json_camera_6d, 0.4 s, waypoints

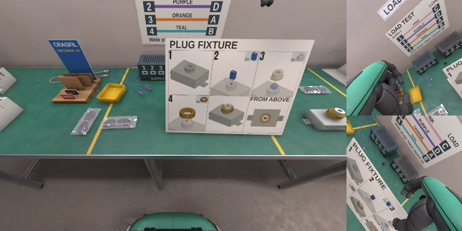R 235 -259 263, 9 83 55, -32 -50 80, 54, tips 15 12 124, 23 81 125, 6 81 125, -10 40 66, -21 39 59. L -132 -290 143, 0 65 76, 0 76 -65, 11, tips 18 -28 107, 18 -65 107, 6 -43 74, -10 -40 66, -21 -39 60. Base. Head 0 35. Camera 390, 0 -65 -76
{"right": {"position": [0.235, -0.259, 0.263], "rotation": [-0.944, 0.249, -0.216, -0.317, -0.503, 0.804], "gripper": 0.054, "thumb": [0.015, 0.012, 0.124], "index": [0.023, 0.081, 0.125], "middle": [0.006, 0.081, 0.125], "ring": [-0.010, 0.040, 0.066], "little": [-0.021, 0.039, 0.059]}, "left": {"position": [-0.132, -0.290, 0.143], "rotation": [1.000, -0.001, 0.000, 0.001, 0.759, -0.652], "gripper": 0.011, "thumb": [0.018, -0.028, 0.107], "index": [0.018, -0.065, 0.107], "middle": [0.006, -0.043, 0.074], "ring": [-0.010, -0.040, 0.066], "little": [-0.021, -0.039, 0.060]}, "base": [0.000, 0.000, 0.000], "head": [-0.001, 0.618]}

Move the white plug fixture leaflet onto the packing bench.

{"right": {"position": [0.187, -0.219, 0.327], "rotation": [-1.000, -0.018, 0.017, 0.024, -0.542, 0.840], "gripper": 0.054, "thumb": [0.015, 0.012, 0.124], "index": [0.023, 0.081, 0.125], "middle": [0.007, 0.082, 0.125], "ring": [-0.010, 0.040, 0.066], "little": [-0.021, 0.039, 0.059]}, "left": {"position": [-0.132, -0.291, 0.144], "rotation": [1.000, -0.001, 0.000, 0.001, 0.759, -0.652], "gripper": 0.012, "thumb": [0.018, -0.028, 0.107], "index": [0.018, -0.065, 0.107], "middle": [0.006, -0.043, 0.075], "ring": [-0.010, -0.041, 0.067], "little": [-0.021, -0.039, 0.060]}, "base": [0.000, 0.000, 0.000], "head": [-0.001, 0.617]}
